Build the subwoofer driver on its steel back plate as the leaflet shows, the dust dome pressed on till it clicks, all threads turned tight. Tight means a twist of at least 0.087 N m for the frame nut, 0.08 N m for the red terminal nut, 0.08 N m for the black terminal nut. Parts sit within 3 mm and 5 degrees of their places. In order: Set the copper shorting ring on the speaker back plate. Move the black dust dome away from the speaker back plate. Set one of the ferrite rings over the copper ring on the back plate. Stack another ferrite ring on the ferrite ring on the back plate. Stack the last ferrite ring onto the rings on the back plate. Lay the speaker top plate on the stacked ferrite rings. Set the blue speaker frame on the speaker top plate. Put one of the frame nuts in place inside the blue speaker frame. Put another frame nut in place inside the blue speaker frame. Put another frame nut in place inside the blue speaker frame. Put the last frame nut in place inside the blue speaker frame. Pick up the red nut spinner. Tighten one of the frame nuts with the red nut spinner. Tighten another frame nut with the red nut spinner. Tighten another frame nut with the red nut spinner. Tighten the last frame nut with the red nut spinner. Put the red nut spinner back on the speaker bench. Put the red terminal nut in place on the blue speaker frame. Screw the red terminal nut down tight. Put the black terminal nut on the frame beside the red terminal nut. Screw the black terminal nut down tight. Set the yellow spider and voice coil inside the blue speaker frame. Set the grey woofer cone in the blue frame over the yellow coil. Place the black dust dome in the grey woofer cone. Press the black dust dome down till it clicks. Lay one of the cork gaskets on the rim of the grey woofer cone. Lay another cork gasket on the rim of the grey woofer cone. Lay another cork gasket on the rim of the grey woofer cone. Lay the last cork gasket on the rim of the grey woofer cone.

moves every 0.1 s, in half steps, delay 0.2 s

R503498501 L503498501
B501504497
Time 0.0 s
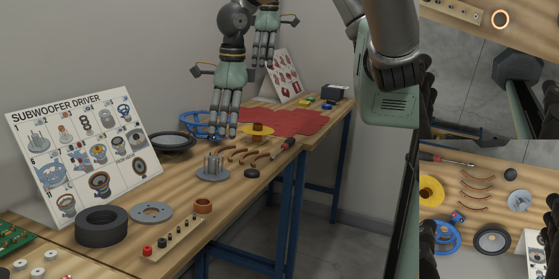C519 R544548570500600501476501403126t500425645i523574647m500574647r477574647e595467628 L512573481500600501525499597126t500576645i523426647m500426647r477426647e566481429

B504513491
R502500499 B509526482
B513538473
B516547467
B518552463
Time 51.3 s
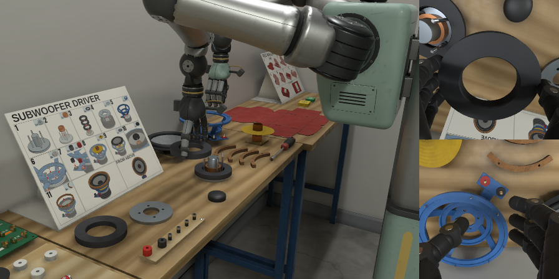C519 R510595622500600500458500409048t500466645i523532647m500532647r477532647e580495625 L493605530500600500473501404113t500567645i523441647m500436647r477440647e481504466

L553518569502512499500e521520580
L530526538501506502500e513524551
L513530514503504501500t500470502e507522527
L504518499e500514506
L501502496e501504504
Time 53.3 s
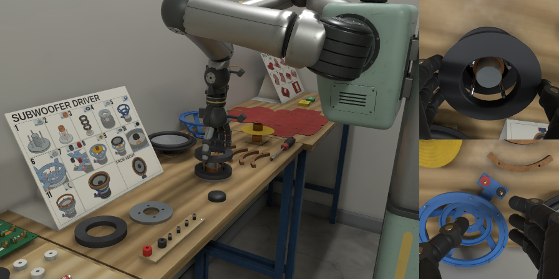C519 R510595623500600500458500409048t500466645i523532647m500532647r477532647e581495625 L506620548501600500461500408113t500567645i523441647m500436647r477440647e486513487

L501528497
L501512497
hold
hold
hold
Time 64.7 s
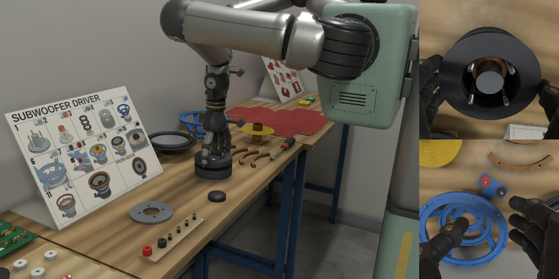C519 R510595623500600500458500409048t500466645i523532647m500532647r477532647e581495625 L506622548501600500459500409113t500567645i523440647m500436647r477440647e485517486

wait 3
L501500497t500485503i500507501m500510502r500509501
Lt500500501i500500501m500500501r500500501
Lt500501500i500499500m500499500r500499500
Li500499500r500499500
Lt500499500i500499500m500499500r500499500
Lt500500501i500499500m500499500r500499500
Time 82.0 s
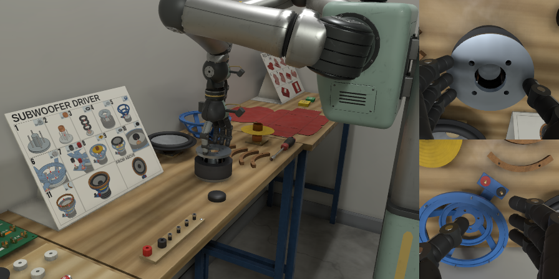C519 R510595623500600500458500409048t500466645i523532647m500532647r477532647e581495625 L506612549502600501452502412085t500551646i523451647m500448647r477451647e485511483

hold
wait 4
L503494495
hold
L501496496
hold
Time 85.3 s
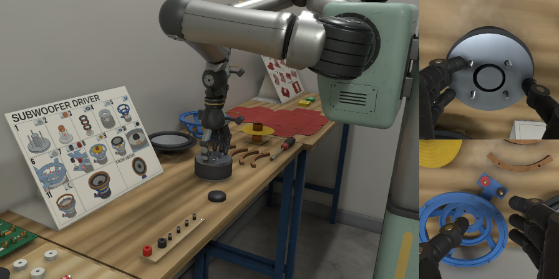C519 R510595622500600500458500409048t500466645i523532647m500532647r477532647e580495625 L506618549503600501453502412085t500550646i523460647m500447648r477450647e485515484

Lt500514498i500480498m500495499r500494499
Lt500511498i500494499
Lt500506498i500501500
Lt500499500
Lt500497501
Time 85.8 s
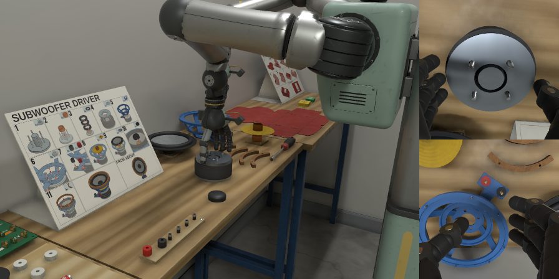C519 R510595623500600500458500409048t500466645i523532647m500532647r477532647e580495625 L506619549503600501453502412109t500566644i523437646m500439646r477440647e485515485

L501488497t500496501
L501470497i500501500
L501466497e504476499
hold
hold
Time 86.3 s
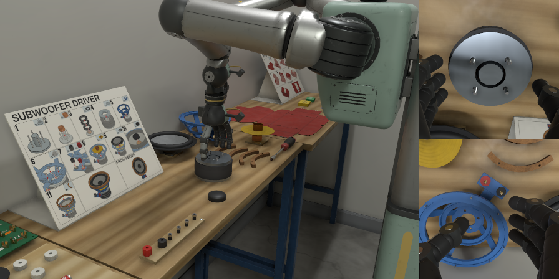C519 R510595623500600500458500409048t500466645i523532647m500532647r477532647e580495625 L506614549503600501453502412106t500563645i523439646m500439646r477440647e485512484

hold
hold
hold
R483500487 L485490501501498502500t500499500i500503500m500502500r500502500
R464502476 L465480510501496502500t500495500i500506500m500506500r500505500
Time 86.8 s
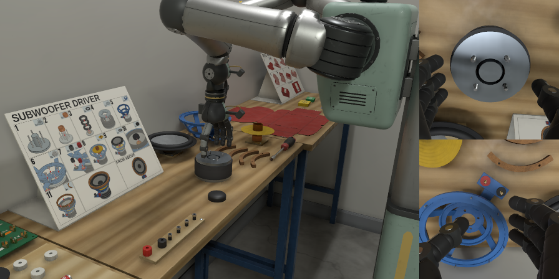C519 R510595623500600500458500409048t500466645i523532647m500532647r477532647e580495625 L506614549503600501453502412105t500562645i523439646m500439646r477440647e485511484

R449506469 L441478518500490500500t500492500i500509500m500509500r500508500
R440508465 L421480522500484500500t500489500i500511500m500511500r500511500
R435514463500502500500 L410480528501482502500t500491500i500511500m500511500r500511500
R434518461 L407480531499480503500t500493500i500512500m500512500r500512500e515496531
R442522465 L408482529499480503500t500494500i500512500m500512500r500512500e520496540
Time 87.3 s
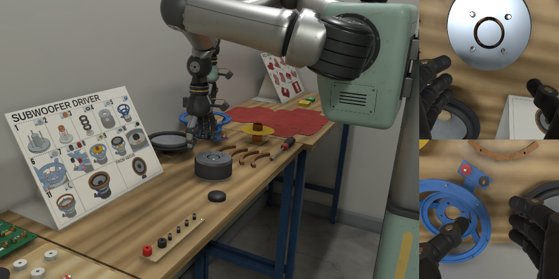C519 R496597615501600499458500409048t500466645i523532647m500532647r477532647e567499617 L488609555502600501462502407085t500553645i523451646m500451646r477451647e486510485

R452524472 L418486526501484502500t500493500i500512500m500512500r500512500
R468526479 L437488521501488502500t500492500i500505500m500506500r500510500
R480524486 L458492514t500491500i500505500m500505500r500505500
R493514492 L481494506501498502500t500491500i500504500m500504500r500504500
R501504497e493518498 L496498499t500490500
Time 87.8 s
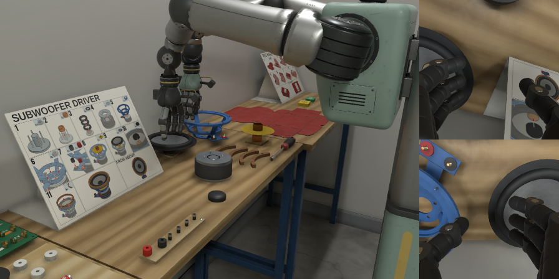C519 R483605608501600499458500409048t500466645i523532647m500532647r477532647e555506608 L468606562501600500475500403062t500544645i523464646m500464646r477466647e491510494

Re496516501 L501498497t500497500i500502500r500503500
R504498499 Lt500489498i500507499m500507499r500507499
Lt500498500i500501500m500501500r500501500
Lt500496500i500501500m500501500r500501500
Lt500500501i500498501m500498501r500497501
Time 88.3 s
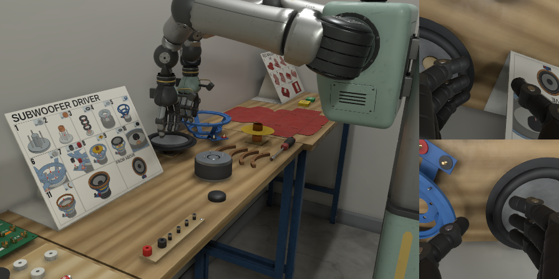C519 R483606608500600499458499409048t500466645i523532647m500532647r477532647e555508608 L467606562500600500475500403045t500533644i523470646m500470646r477471646e491510495

B501494500
Lr500498500 B502484501
B504472501
B505461501
B506452501
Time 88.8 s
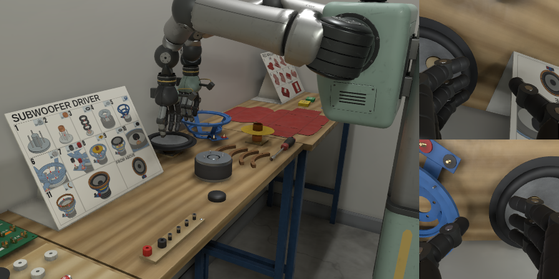C519 R484605612500600500458500409048t500466645i523532647m500532647r477532647e556507614 L468606566500600501475501403048t500534645i523468647m500468647r477468647e493510500

B507446501
B508442501
B508440502
B508439502
B507443502
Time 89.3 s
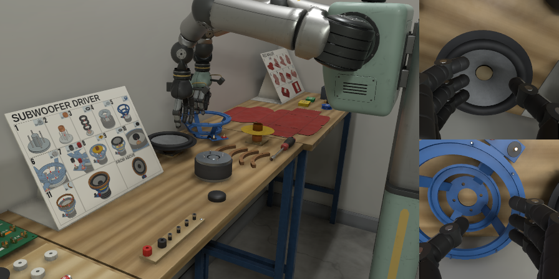C519 R495605642500600499458500409048t500466645i523532647m500532647r477532647e567507643 L479606595500600500476501403048t500533645i523468647m500468647r477468647e504510528

B507446501
B506453501
B505462501
B503471501
B502483501
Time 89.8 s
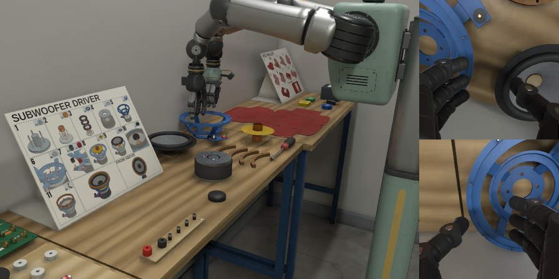C519 R505606668500600499459499409048t500466645i523532647m500532647r477532647e576507669 L489606622500600500476500403048t500533645i523468647m500468647r477468647e514510554

hold
hold
hold
hold
R506500504500502500500
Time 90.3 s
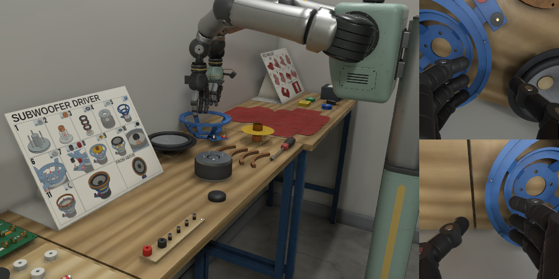C519 R505605670500600500459500409048t500466645i523532647m500532647r477532647e577507672 L490606624500600501477501403048t500533645i523468647m500468647r477468647e515510557

hold
hold
hold
hold
R504520488500498500500 L507520502500498500500
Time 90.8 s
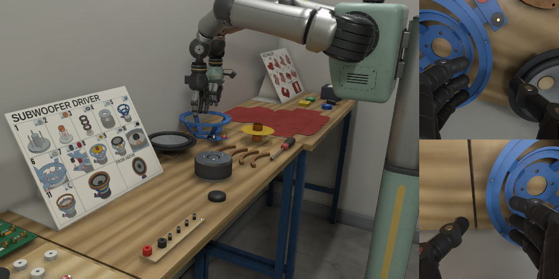C519 R506606671500600499458500409048t500466645i523532647m500532647r477532647e577508673 L490606625500600500477500403048t500533645i523468647m500468647r477468647e515510558

R505542484503496501500 L511542509500496500500
R505554490 L509552508
R503552497 L503550503
R503544497 L502542499
R503530497 L501530497
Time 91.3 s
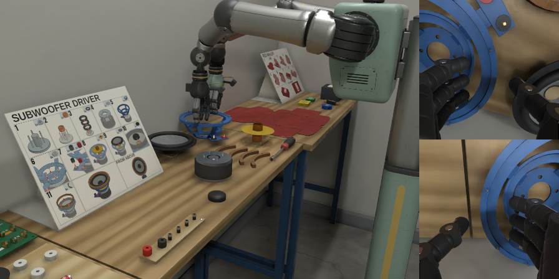C519 R506616669500600500460500408048t500466645i523532647m500532647r477532647e576514673 L491616627500600500478500402048t500533645i523468647m500468647r477468647e516517561

R503516497 L503518495
hold
hold
hold
hold
Rt500502500i500498500m500498500r500498500 Lt500498500i500502500m500502500r500502500
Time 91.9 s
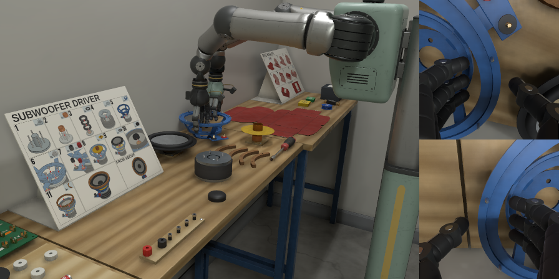C519 R506621669500600500460500408048t500466645i523531647m500531647r477531647e575517672 L491621627500600500478500402047t500533645i523468647m500469647r477468647e516520561

Rt500505500i500494500m500494500r500494500 Lt500494500i500505500m500506500r500505500
Rt500505500 Li500505500
Rt500505500i500494500m500494500r500494500 Lt500494500i500505500m500506500r500505500
Rt500506500i500494500m500494500r500494500 Lt500494500i500505500m500506500r500505500
Rt500506500i500494500m500494500r500494500 Lt500494500i500505500m500506500r500505500
Rt500506500i500494500m500494500r500494500 Lt500494500i500505500m500506500r500505500
Rt500506500i500494500m500494500r500494500 Lt500494500i500505500m500506500r500505500
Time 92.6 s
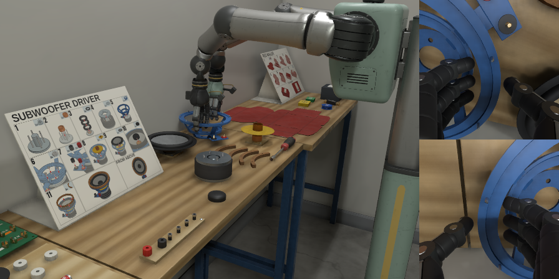C519 R506621669500600500460500408032t500473645i523523647m500523647r477523647e576517672 L491621627500600500478500402030t500525645i523476647m500477647r477476647e516520561

Rt500506500i500494500m500494500r500494500 Lt500494500i500505500m500506500r500505500
Rt500506500i500494500m500494500r500494500 Lt500494500i500505500m500506500r500505500
Rt500506500i500494500m500494500r500494500 Lt500494500i500505500m500506500r500505500
Rt500506500i500494500m500494500r500494500 Lt500494500i500506500m500506500r500505500
Rt500506500i500494500m500494500r500494500 Lt500494500i500506500m500506500r500505500
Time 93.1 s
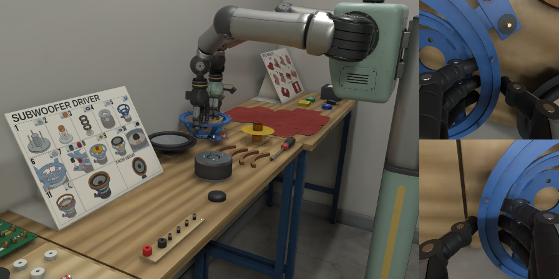C519 R506621669500600500460500408015t500481645i523514647m500514647r477514647e576517672 L491621627500600500478500402014t500517645i523483647m500486647r477483647e516520561

Rt500506500i500494500m500494500r500494500 Lt500500499i500506500m500506500r500505500
Rt500501499i500494499m500494499r500496499 Li500506500m500506500r500501500
Rt500505498i500497498m500497498 Lt500498499i500501499m500502499r500501499
Rt500512494i500494497m500495497r500493496 Lt500488496i500503498m500504498r500504498
Rt500519491i500492496m500493496r500490495 Lt500481492i500506497m500507496r500508497
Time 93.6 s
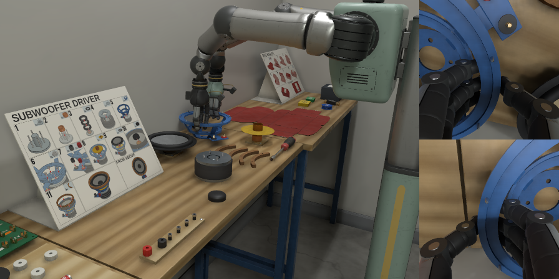C519 R506621669500600500460500408003t500486645i523508647m500507647r477509647e575517672 L491621627500600500478500402007t500517645i523489647m500492648r477486647e516520561

Rt500520490i500491496m500492496r500489495 Lt500477489i500510496m500510495r500511496
Rt500516492i500492497m500493497r500492497 L504496499t500480490i500510496m500510495r500510496
Ri500495498m500492497r500497499 Lt500485493
Rt500514493i500497499r500498500 Lm500510496r500504499
Rt500515493
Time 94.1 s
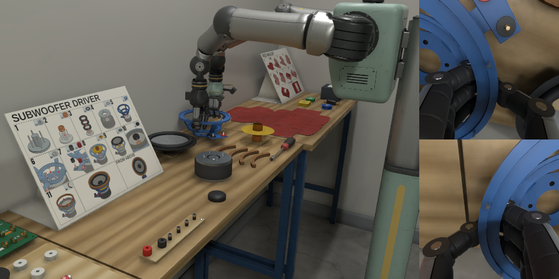C519 R507621670500600500460500409000t500493642i523501644m500506645r477501643e576517673 L491621626500600500479500402000t500506642i523497644m500494646r477495643e516520561

R500494494m500491496r500497499 L504492501t500486493
R500478494i500497499 L504476501i500502500
R502458493m500490496r500496498 L504458501
R502444493t500515492 L504444501
R502436493r500496499 L504436501i500503499r500503499
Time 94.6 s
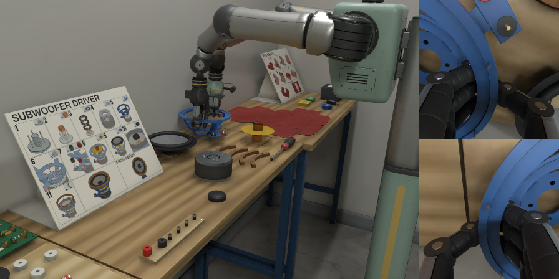C519 R506617670500600500460500409000t500493643i523501644m500506646r477501644e576514673 L491617626500600500478500402000t500506642i523497644m500494646r477496644e515518560

R502436493 L504436501m500511496
R502440493r500497499e498466488 L504440501
R500448494 L504448501t500485493e511468507
R500460494 L504460499m500511495e511472509
R502476493i500497499 L504476501i500503499e512480511
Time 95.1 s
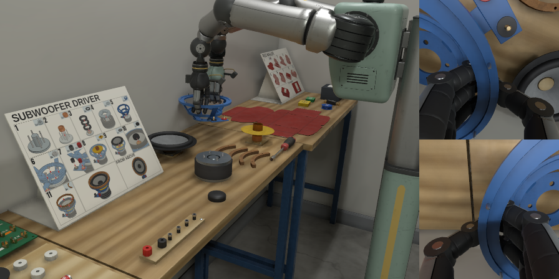C519 R506603670500600501460500409000t500493643i523501644m500506646r477501644e579505673 L491603626500600500478500402000t500506643i523497644m500494646r477496644e516509558

L503488501t500485492i500504499m500512495r500503499e510488511
L504494501r500504499
Lt500484492
hold
hold
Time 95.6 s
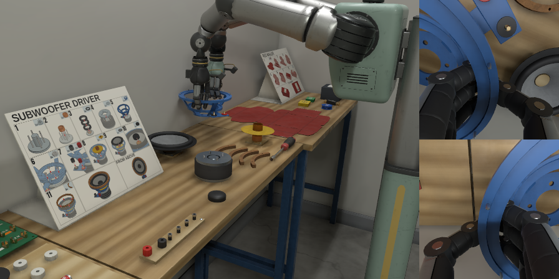C519 R507600670500600500460500409000t500493643i523500644m500506646r477501644e579504673 L491600626500600500478500402000t500506643i523498644m500494647r477496644e517505559

Rt500516492 Li500504498 B499503500
B496510500
B492521499
Rm500489496 Lt500484491 B489533499
Lm500513495 B485543500
Rt500516491 B482550501
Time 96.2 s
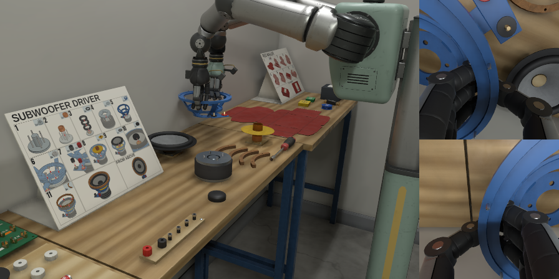C519 R506601664500600500459500409000t500494643i523500644m500506646r477501644e578504664 L491600621500600500478500402000t500506643i523498644m500493647r477496644e515505549

B480555500
Lm500513494 B479560500
B479560499
B479558500
Li500503499 B480556500
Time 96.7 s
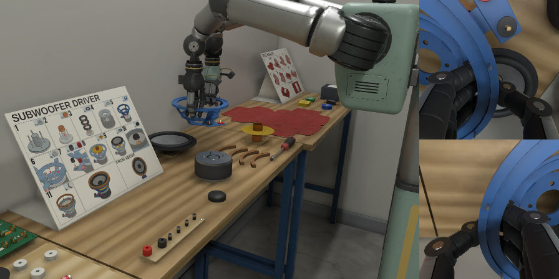C519 R501600632500600500459500409000t500494643i523500644m500506646r477501644e573504632 L486600588500600500478500402000t500506643i523498644m500494647r477497644e511505518

B483550500
B485544500
B488534500
Rr500497499 B491523500
B495512500
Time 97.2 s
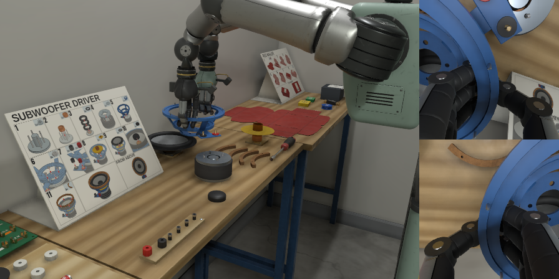C519 R497600602500600501459501409000t500494643i523500644m500506646r477501644e569504604 L481600558500600501478501402000t500506643i523498644m500494647r477497644e507505490

hold
hold
hold
hold
hold
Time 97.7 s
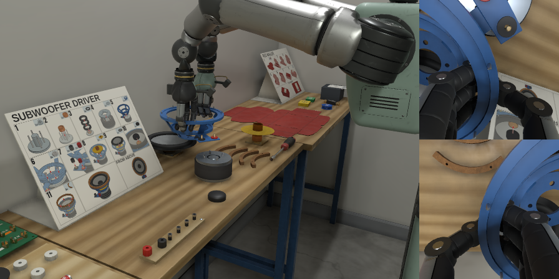C519 R497600598500600500459500409000t500494643i523500644m500506646r477501644e569504601 L481600555500600500478500402000t500506643i523498644m500494647r477497644e507505487

hold
hold
hold
hold
R502490489500492500500 L516488490500494500500t500483491
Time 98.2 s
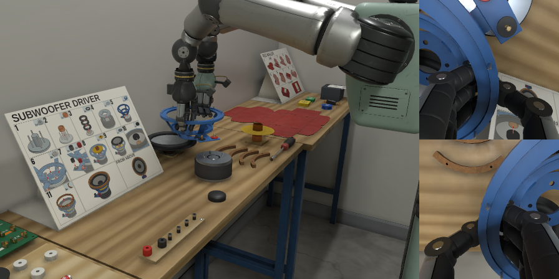C519 R497600598500600501459500409000t500494643i523500644m500506646r477501644e569504601 L481600554500600500478500402000t500506643i523498644m500494647r477497644e507505487

R504482480500484500500 L528482478500486500500
R507482470500480500500 L538482468501480502500
R507486464500476500500i500497499 L546486461501476502500e488478464
R506490462498472501500 L552488459500472500500e490476465
R506492460498470501500 L554490461500470500500e488488466
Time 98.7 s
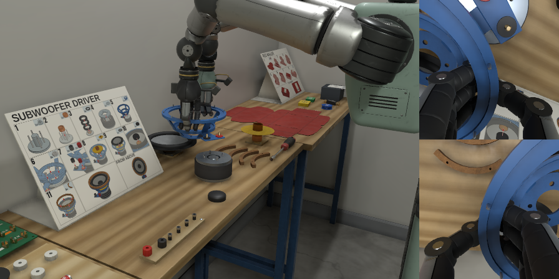C519 R498598594500600500470500405000t500494643i523501644m500506646r477501644e569501601 L487598550500600500490500401000t500506643i523498644m500494647r477496644e503502479

R507494459500468500500 L556494460500470500500e494484468
R507496458500468500500 L554494461500470500500e497480473
R508496455500468500500 L557494462500470500500r500504498
R508496455501470502500 L554496465501470502500r500505498
R506500454498470501500t500517491 L554500467498470501500
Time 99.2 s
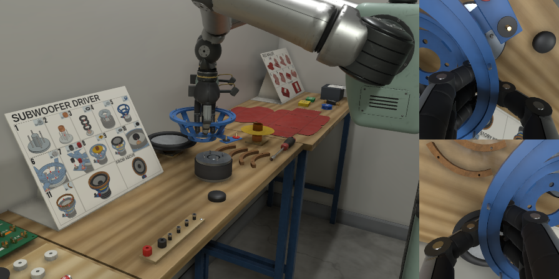C519 R499597584500600499498499400000t500494643i523501644m500506646r477501644e569499599 L502597539500600500518500402000t500505643i523498644m500493647r477496644e501497469

R506502454498470501500r500498500 L552500468500470500500
R507504459500474500500 L544502473500474500500
R507506466500478500500i500495498m500488495r500497499 L537504479500478500500r500504499
R506514475500486500500 L525512487500486500500
R506518485500492500500 L513516494500492500500
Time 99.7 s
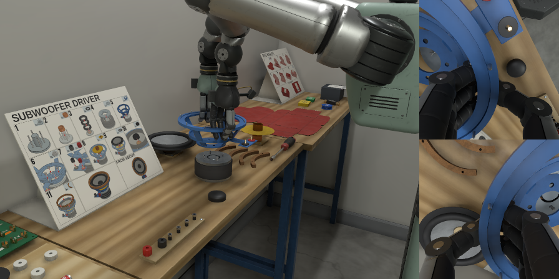C519 R500599574500600499524499403000t500494643i523502645m500506647r477501645e567498596 L515598530500600499542499409000t500505643i523499644m500493647r477496644e499500464

R504512492 L506510500r500505498
L503502501
R503498497 Li500502500
Lt500483490
hold
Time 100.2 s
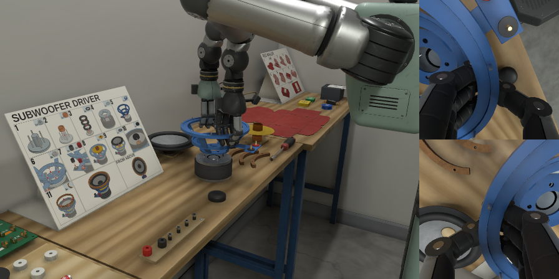C519 R500602571500600499529499404000t500494643i523501645m500506646r477501645e566499595 L517602528500600499547499412000t500505643i523499644m500493647r477496645e498502464

hold
R501504489500496500500 L501502496500496500500
R499508484 L501508489t500482490
R499504485t500517490 L501506491502498499500r500504498
R501498491502498499500 Lm500514494
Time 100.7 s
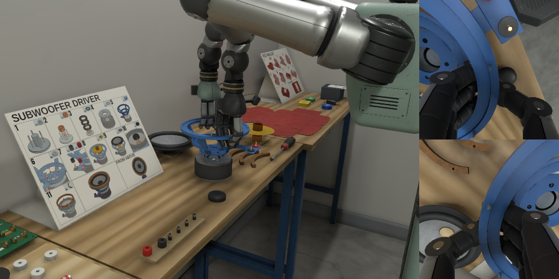C519 R500603570500600499530499405000t500494643i523501645m500506646r477501645e565500594 L517603527500600499548499412000t500505643i523498645m500493647r477496645e497503463

hold
Lr500504499
R504500499
R504506499 L499504503e503498508
R504514499 L499512503
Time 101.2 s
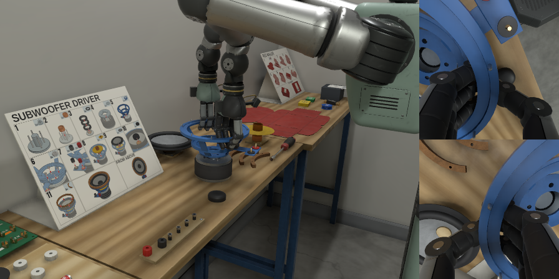C519 R499604569501600500531499405000t500494643i523501645m500506646r477501645e564500593 L517604527501600500548499413000t500505643i523498645m500493647r477496645e497503462

R501518497 L499514503t500482489
R503516497 L501514502
R505508496 L501508502i500502499
hold
Lt500483491
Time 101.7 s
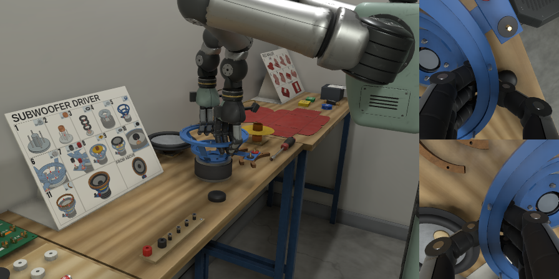C519 R499608569501600500531499405000t500494642i523501644m500507647r477500644e563503593 L517608527501600500548499413000t500505643i523498645m500493647r477496645e497505463

hold
R504498499t500513493i500496498m500491496r500498499 Lt500487494m500511496r500503499
Rt500504498i500499500m500497499r500499500 Lt500496498i500501500m500504499r500501500
Rt500499500i500501500m500501500r500501500 Lt500500499i500499500m500500499r500499500
Lt500500499m500500499
Ri500501500m500501500r500501500 Lt500500499i500499500m500499500r500499500
Rt500500499i500501500m500501500r500502500 Lt500500499i500498500m500499500r500499500
Rt500498500i500503500m500503500r500504500 Lt500502499i500496500m500497500r500497500
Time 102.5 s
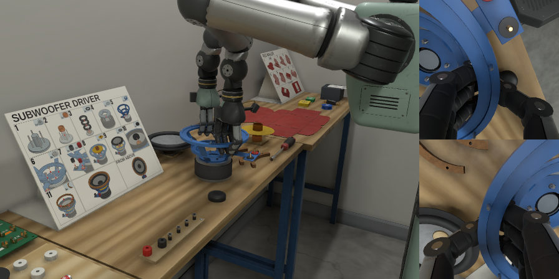C519 R499608569501600499531499405000t500492643i523503645m500508647r477501644e563503593 L517608527501600500549499413000t500508643i523498645m500491648r477495645e497505463

Rt500492501i500510501m500507500r500510501 Lt500507500i500491501m500493500r500492501
Rt500485501i500514501m500510500r500515502 Lt500513501i500487501m500490499r500488501
Rt500484502i500516502m500512500r500517502 Lt500518501i500485501m500489499r500486501
Rt500485501i500515501m500512500r500516501 Lt500516501i500485501m500488499r500486501
Rt500487501i500514501m500512500r500514501 Lt500513501i500486501m500488500r500486501
Ri500510500m500509500r500511500 Li500489500m500490500
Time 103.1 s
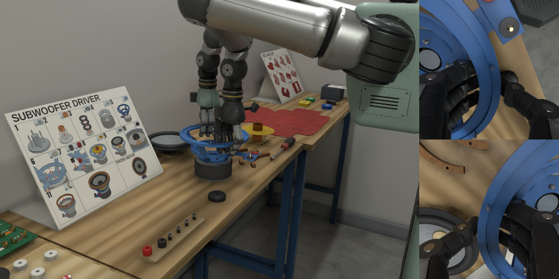C519 R500608569501600500531499405023t500479644i523517646m500519647r477517646e563503593 L517607527501600500549500413022t500521644i523484646m500481647r477483646e497505463

Rt500495500 Li500493500m500494500
Ri500503500 Lr500497500
Rr500501500
Lt500501500
hold
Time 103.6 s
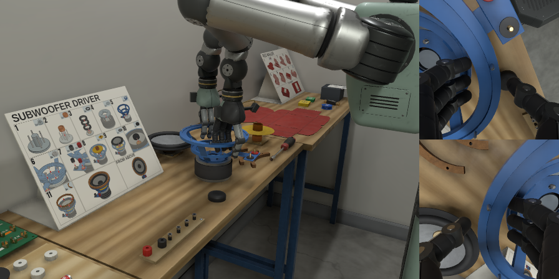C519 R500608569501600500531499405044t500468645i523529647m500530647r477530646e563503593 L517608527501600500549499413044t500531645i523471646m500470647r477470647e497505464

hold
hold
hold
L503498501
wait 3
R502478499 L502478499
R502458499e507474496 L502458499
R503450497e506472494 L504452499
